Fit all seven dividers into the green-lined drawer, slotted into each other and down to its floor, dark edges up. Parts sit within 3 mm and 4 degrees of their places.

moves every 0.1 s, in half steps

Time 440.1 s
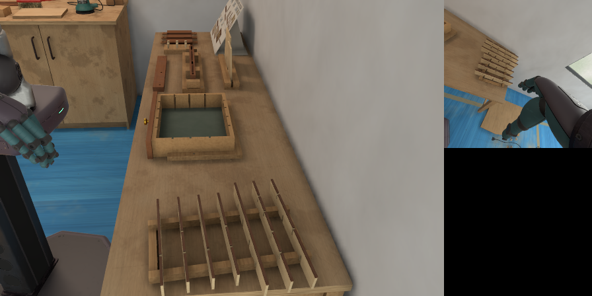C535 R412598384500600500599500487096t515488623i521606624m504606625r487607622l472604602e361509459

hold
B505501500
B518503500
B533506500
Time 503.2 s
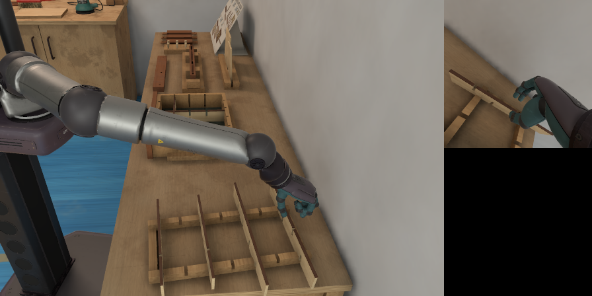C535 R550660410500600500598500518031t515524624i524569626m506570625r490540566l479539559e437588404

hold
hold
R498498501
hold
R498510501t500505500i500494500m500495500
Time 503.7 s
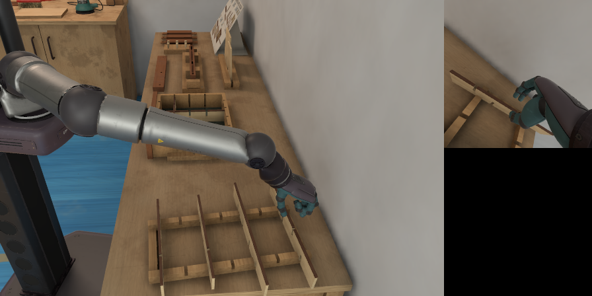C535 R550660411500600500598500518031t515524624i524569626m506570625r490540566l479539559e437588404

R498530501
R498548499i500494500m500495500
R498554499t500504500i500494500m500495500
R498548501t500504500i500494500m500495500
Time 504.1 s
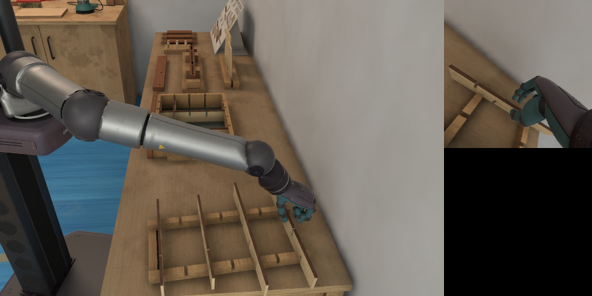C535 R550666411500600500598500518019t515529624i524562626m506563625r490540566l479539559e438591404

R498534501i500493499m500495500
R498520501t500504500i500493499m500495500
Rt500504500i500494500m500495500
Rt500504500i500496500m500495500
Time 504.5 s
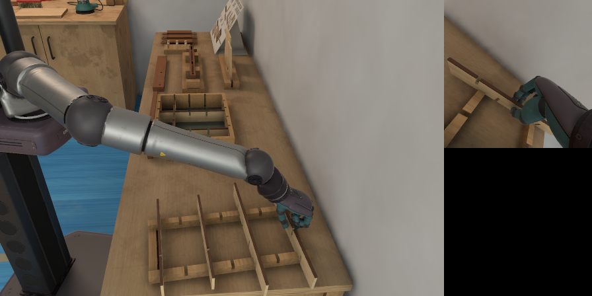C535 R550670410500600500598500518007t515534624i524554625m506557625r490540566l479539559e438594405

Rt500504500i500496500m500495500
Rt500501500i500498500m500499500
Rt501508497i498495498m500498498r500500499l500500499
Rt502516494i497492496m500495496r500500497l500500497
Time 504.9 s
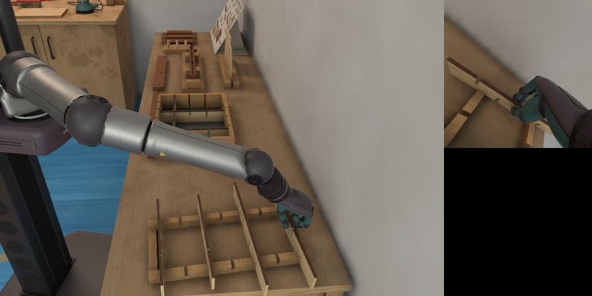C535 R550670410500600500598500518003t515535625i524553626m506554625r490540566l479539559e438594405

Rt502520492i497489495m499492495l501500497
Rr500500497
Rr500500497l501501498
Rl500500498
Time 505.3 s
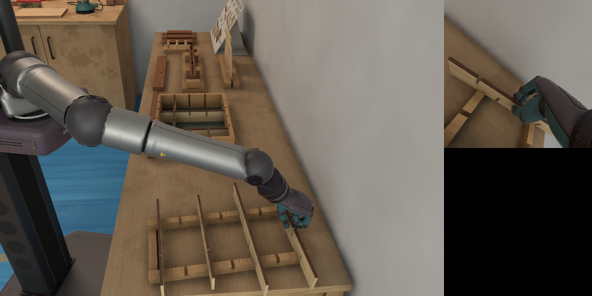C535 R550671410500600500598500518001t515537624i524553626m505553624r490540562l479539556e438594405

Ri497488495r500500497l500500498
Rl501499501
hold
Ri497490496
Rl501499501
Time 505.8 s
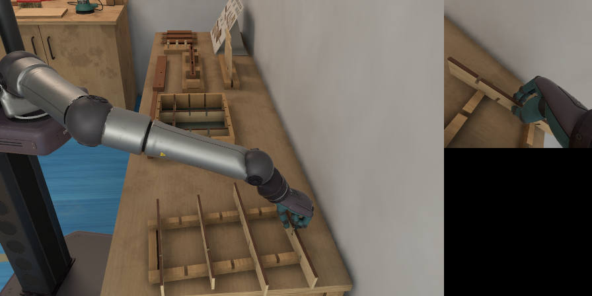C535 R550671410500600500598500518001t515537624i524553626m505553624r491540560l480539556e438594405

Rl501499501
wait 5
R498468501
R497434503
R495396512e486442493
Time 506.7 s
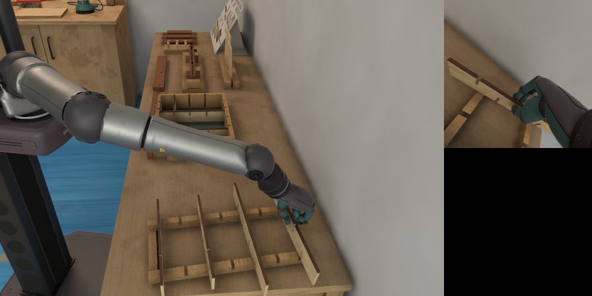C535 R550665411500600500598500518001t515537624i524553626m505553624r491540560l480538556e438591405

R489380528
R480400565500502500500
R469432601
R458468629500502500500
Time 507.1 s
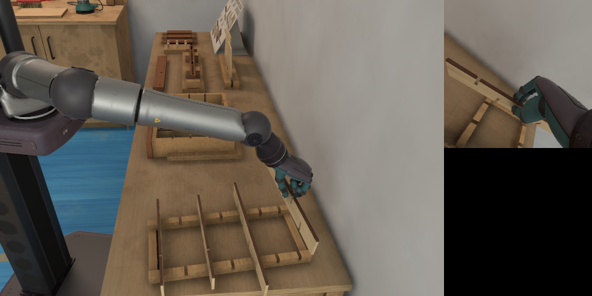C535 R547651421500600500598500518001t515537624i524553626m505553624r491540560l480538556e435578404

R453488641e498416530
R450496646502502499500e503416541
R448500646e510416555
R445500645501502498500e515412571
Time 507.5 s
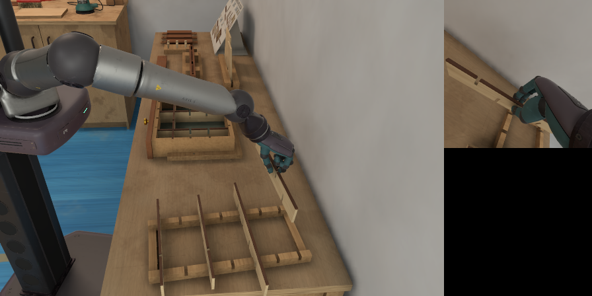C535 R540650444501600500599499517001t515537624i524552626m505553624r491540560l480538556e435564410

R443500643e516412585
R440500642499504498500e516412599
R438498641
R433498638502504499500
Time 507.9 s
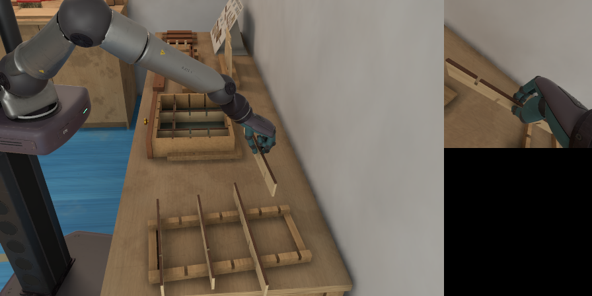C535 R531650466502600500599498515001t515537624i524552626m505553624r491540560l480538556e437550425

R429498637502504499500e505430619
R424498634e501440612
R421500633502504499500e498456596
R418500629e500468579
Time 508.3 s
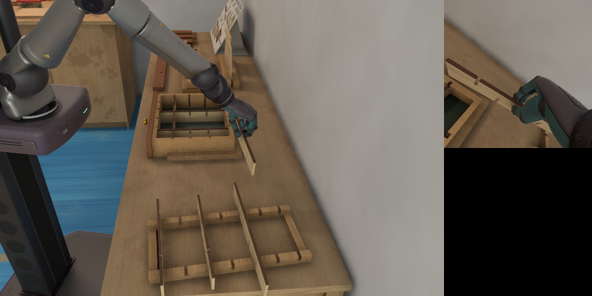C535 R519650488502600501599498514001t515537624i524552626m505553624r491540560l480538556e438539443

R416500628501504498500e500480564
R411498625499504498500
R408498622499504498500
R404498621
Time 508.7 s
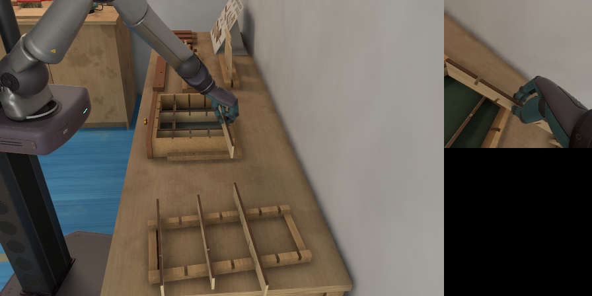C535 R506650508503600500599497512001t515537624i524552626m505553624r491540560l480538556e438536453

R403498617
R400500615502502499500
R400500613
R397500612501502498500
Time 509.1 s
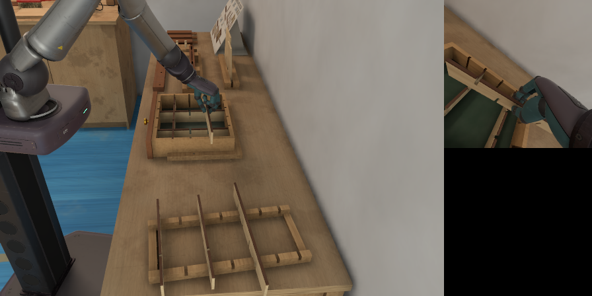C535 R491651527504600501599496511001t515537624i524552626m505553624r491540560l480538556e438535463

R400500607499502498500e509510572
R413500591
R432498570500502500500
R455498543
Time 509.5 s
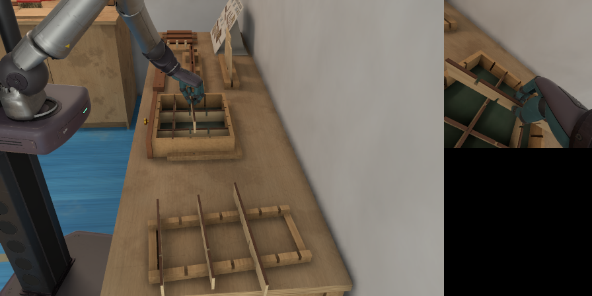C535 R478651541505600501599495510001t515537624i524552626m505553624r491540560l480538556e439536474

hold
hold
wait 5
R499498496
hold
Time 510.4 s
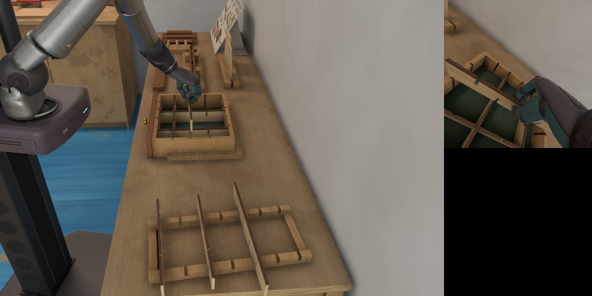C535 R476651543504600501599496509001t515537624i524552626m505553624r491540560l480538556e439537476

hold
R497508497499504498500
R498516499497506497500
R498522499
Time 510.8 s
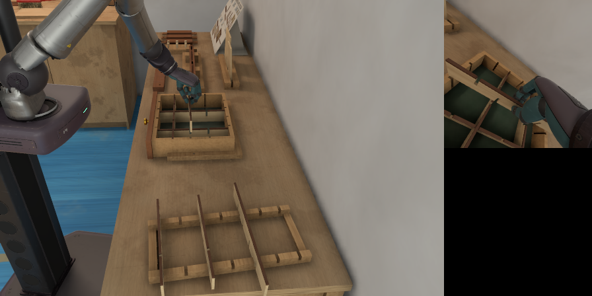C535 R476652543505600500600495508001t515537624i524552626m505553624r491540560l480538556e440537477

R498522499497504497500
hold
hold
hold
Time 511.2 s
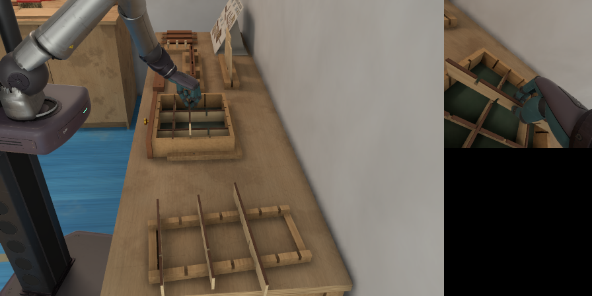C535 R476655543506600499600494506001t515537624i524552626m505553624r491540560l480538556e441540479

hold
R498500499
R498504501
R498506501
R498506501
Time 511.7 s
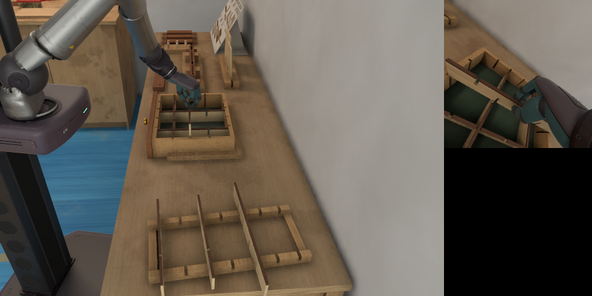C535 R476656543506600499600494506001t515537624i524552626m505553624r491540560l480538556e442540479

R498508499
R498508499
R498510499
R498508499
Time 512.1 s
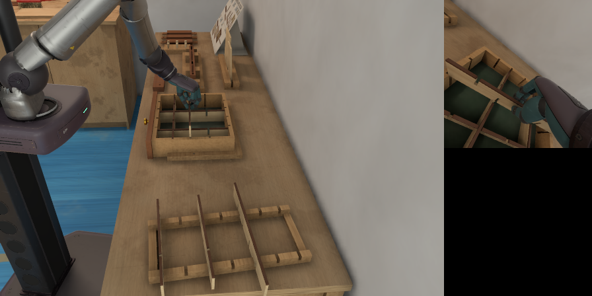C535 R476657543506600499600494506001t515537624i524552626m505553624r491540560l480538556e442541480

R498510499
R498510499
hold
hold
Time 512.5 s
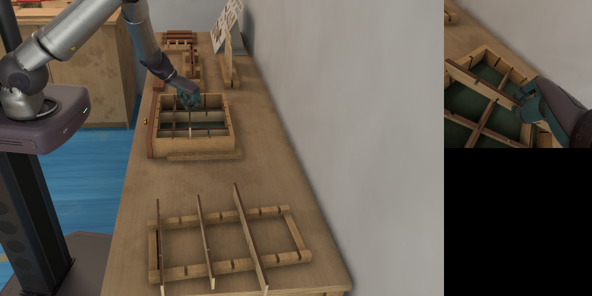C535 R476659543506600499600494506001t515537624i524552626m505553624r491540560l480538556e443542481

hold
hold
R499508496
R499520496502500501500
R499530496
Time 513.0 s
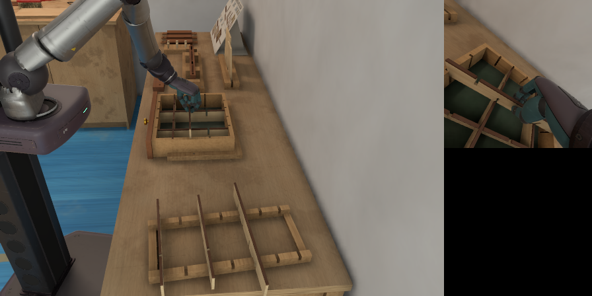C535 R476661543506600499600494506001t515537624i524552626m505553624r491540560l480538556e444543481

R498536499504500501500
R498536499
R498536499
R497534497
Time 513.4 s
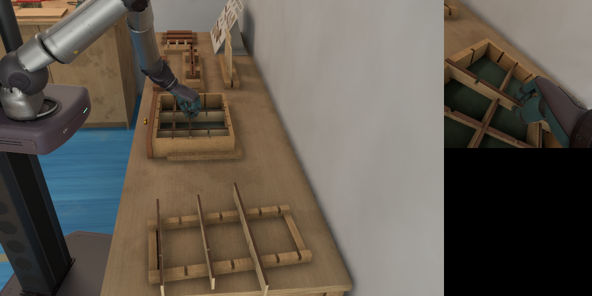C535 R476667543506600501600494506001t515537624i524552626m505553624r491540560l480538556e447547482

R499528498
R499522498
R499516498
R498512499
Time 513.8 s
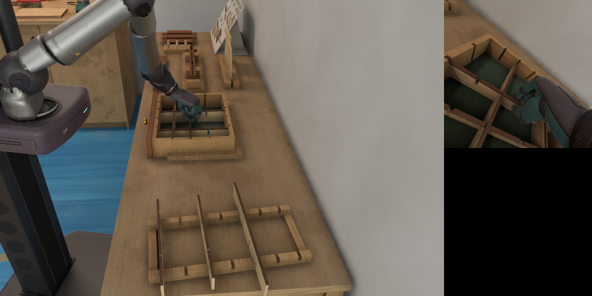C535 R476671543505600501600494506001t515537624i524552626m505553624r491540560l480538556e448551484

R498508499
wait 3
Rt501509497i499495498m500496498l500499501
Rt500499500i500499500m500499500l500500501
Rt500498500i500502500m500502500l500501500
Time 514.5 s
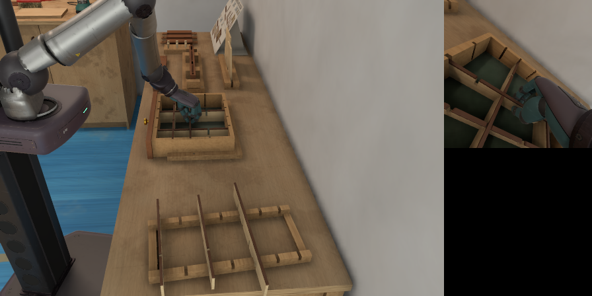C535 R476672543506600501600494506002t515536624i525553626m506554624r491540560l479537557e449552484

Rt500496500i500504500m500504500l500501500
Rt500490500i501516500m500512500r500500502
Rt500487500i500517499m500514500l500500502
Rt500493501i499511500m500510501
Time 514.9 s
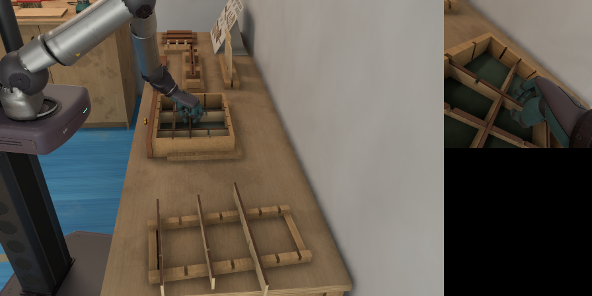C535 R476672543506600501600494506024t515527624i525566626m506564624r491540561l479538557e449552484

Rr500500502
Ri499500500l500501501
Rm501501500r500500502
Rr499500502l500501501
hold
